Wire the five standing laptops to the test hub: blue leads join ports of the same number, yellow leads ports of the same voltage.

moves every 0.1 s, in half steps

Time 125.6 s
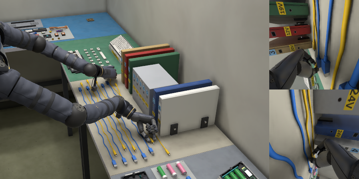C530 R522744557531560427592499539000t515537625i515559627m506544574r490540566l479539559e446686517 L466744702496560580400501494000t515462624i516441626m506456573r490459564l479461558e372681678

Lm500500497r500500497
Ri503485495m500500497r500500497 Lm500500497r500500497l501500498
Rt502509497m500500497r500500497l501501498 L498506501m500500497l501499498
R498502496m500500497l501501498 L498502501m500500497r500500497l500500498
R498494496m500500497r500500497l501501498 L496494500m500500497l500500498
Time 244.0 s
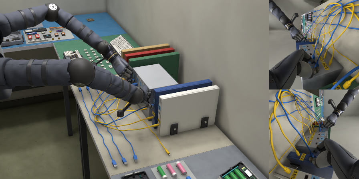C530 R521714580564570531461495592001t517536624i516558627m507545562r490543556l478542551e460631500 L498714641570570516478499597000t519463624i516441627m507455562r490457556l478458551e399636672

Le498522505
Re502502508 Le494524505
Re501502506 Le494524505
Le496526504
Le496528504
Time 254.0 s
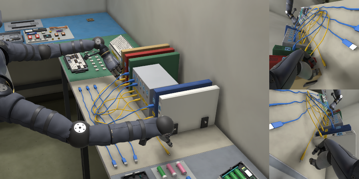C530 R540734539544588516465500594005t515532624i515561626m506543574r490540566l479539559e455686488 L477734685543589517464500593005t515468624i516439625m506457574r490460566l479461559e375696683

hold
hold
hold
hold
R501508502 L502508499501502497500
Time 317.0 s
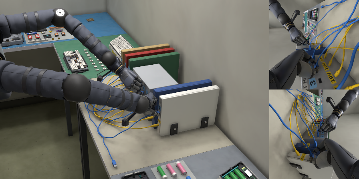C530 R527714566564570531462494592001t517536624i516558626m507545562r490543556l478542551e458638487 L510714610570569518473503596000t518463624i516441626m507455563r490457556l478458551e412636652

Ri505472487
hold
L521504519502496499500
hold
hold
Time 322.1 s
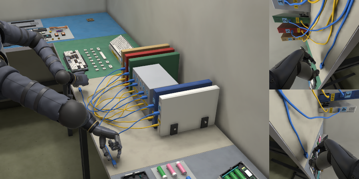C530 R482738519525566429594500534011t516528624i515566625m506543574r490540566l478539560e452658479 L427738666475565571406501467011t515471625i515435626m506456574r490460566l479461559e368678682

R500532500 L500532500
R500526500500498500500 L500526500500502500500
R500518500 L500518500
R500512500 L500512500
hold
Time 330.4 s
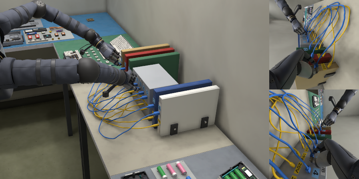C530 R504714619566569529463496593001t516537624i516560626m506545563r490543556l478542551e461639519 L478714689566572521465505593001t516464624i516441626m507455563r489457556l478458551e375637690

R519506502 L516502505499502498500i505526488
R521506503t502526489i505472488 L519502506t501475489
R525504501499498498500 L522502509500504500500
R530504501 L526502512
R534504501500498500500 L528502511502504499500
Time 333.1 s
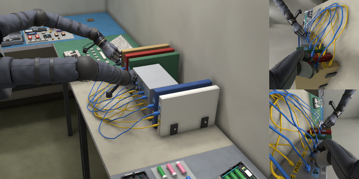C530 R506714619565569532459496591000t517538624i515560626m506545563r490543556l478542551e460639522 L481714690567572516471505596000t520463624i516441625m507455562r489457556l478458551e376648689

Le496536496
Le499536494
Le498536492
Rt497524490i505470486 Le502536490
Le504534489
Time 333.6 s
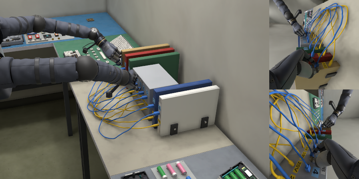C530 R506714619565569532459496591000t517538624i517560627m506545563r490543556l478542551e460639522 L481714690567572516471505596000t520463624i516441625m507455562r489457556l478458551e373657688

Le505536488
R529506499 Le504538487
Le508536485
Le509536482
Le511536481
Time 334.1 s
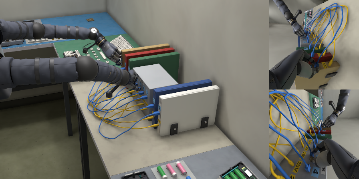C530 R506714619565569532459496591000t517538624i518560627m506545563r490543556l478542551e460639522 L481714690567572516471505596000t520463624i516441625m507455562r489457556l478458551e372666686

Le512536479
Le513536478
Le514536475
Le518534473
Le519532470
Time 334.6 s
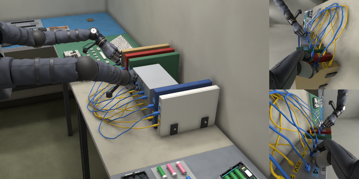C530 R506714619565569532459496591000t517538624i518560627m506545563r490543556l478542551e460639522 L481714690567572516471505596000t520463624i516441625m507455562r489457556l478458551e372676681

Le522530469
L527504509e524528468
Le528528466
R527506500t497520492i502473489 Lt499479492i504523491e527526464
R521504501t498508497i500489496 L519504506t499491497i501510497
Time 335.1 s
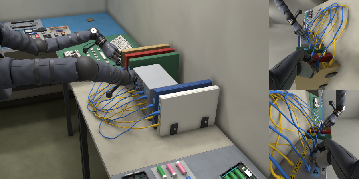C530 R506714619565569532459496591000t517538624i518561627m506545563r490543556l478542551e460639522 L481714690567572516471506596000t521463624i517440626m507455562r489457556l478458551e376684674

R512502501t500499500i500501500 L510502502t499501500i499500500
R504500500t500498500i500502500 L504502500t499502500i499499500
R497498499t500497500i501502500 L500500496t499503500i499497500e491510496
R493496499t500496500i500503500 L494496496t500503500i499495500
R490490498t499490500i499508499m500499504r500498503l500499501 L491490496t498511500i499489500m500501504r500502503l501502502
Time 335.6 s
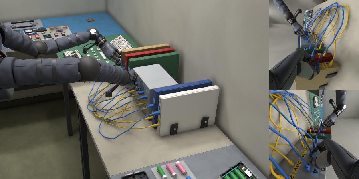C530 R506713619566569531460497592006t517534624i518565627m506545563r490543556l478542551e461638520 L481713690567572517471505595007t520468625i515437626m507455562r489457556l478458551e373687673

R481480494t498485500i498512498m500499506r500499504l501497503 L483480493t497516499i500488499r501503504l500501503
R473472491i498509499r500498506l500498505 L473472491500498500500t496512500i500491500m500501508r500502507l501502505
R460468487501504502500m500500506r500499503l500499503 L460468487500496500500t497506500r500501505l500501503
R450466480500506500500i499500500m500500506r500500502l500500502 L445466480502494499500m500500506r500500504
R444468468500510500500r500500502l501500502 L438468475502490499500m500500504l500500502
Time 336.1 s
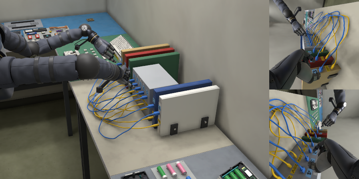C530 R496705615567569529463497593024t515520624i516575626m506544572r490541562l478539556e461632513 L470705686567571520467504594025t516481624i515426626m507456572r490460564l478460556e362689677

R443472457500516500500m500500503 L435472472501486502500r500500502
R453478441498520501500r500500502 L437478473501480502500r500500502e427514505
R464484428499524503500r500500502l500500502 L445482474502476499500l500500502e433514500
R472488418499528503500e490492436 L451486473502474499500e439510499
R476488411498528501500r500499501 L452488475503472501500l501500501e445508498
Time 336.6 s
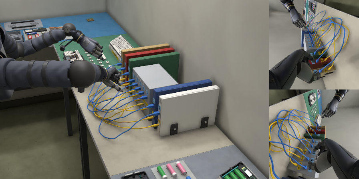C530 R485700596571570514484497599024t515520624i515574625m506544574r490541565l479539559e459630496 L454700679561571535447503585025t515481624i515426626m507456574r490460566l478460559e342693678

R478488411496528502500r500499501l500500501 L451490478501470502500
R476490411496530502500 L451490478501470502500m500500501l501501501
R476490411498530501500 L453488477503472501500
R478490411498530501500e478496444 L453488477503472501500
R480490416496528502500 L455490478503472501500e481524471
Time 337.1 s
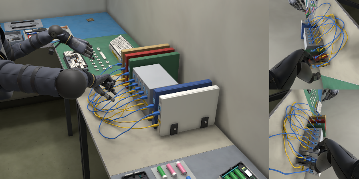C530 R478697570571570493512498599024t515520624i515574625m506544574r490540566l479539560e454630478 L440697674548571552426501567025t515481624i515426626m507456574r490460566l479461560e331696675

R482490424496526502500 L458490483501474502500e488528468
R487494442498520501500 L469494487501480502500e494520479
R491496464498512501500 L480496492501488502500
R496500482498506501500 L490498498500494500500
hold
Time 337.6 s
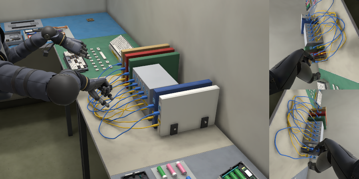C530 R475696559568571483525499597024t515520624i515574625m506544574r490540566l479539560e450629470 L433695671541570558418500557025t515481624i515426626m507456574r490460566l479461560e329700670

hold
hold
hold
hold
hold
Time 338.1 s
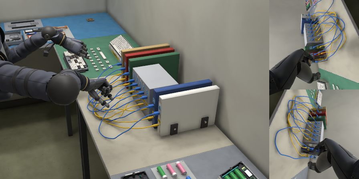C530 R475696559568571483525499597024t515520624i515574625m506544574r490540566l479539560e450630470 L433696672540570558418500557025t515481624i515426626m507456574r490460566l479461560e329700670

hold
hold
L499500498
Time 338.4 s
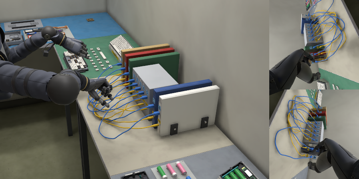C530 R475696559568571483525500597024t515520624i515574625m506544574r490540566l479539560e450630470 L433696672540570558418500557025t515481624i515426626m507456574r490460566l479461560e329700670

done
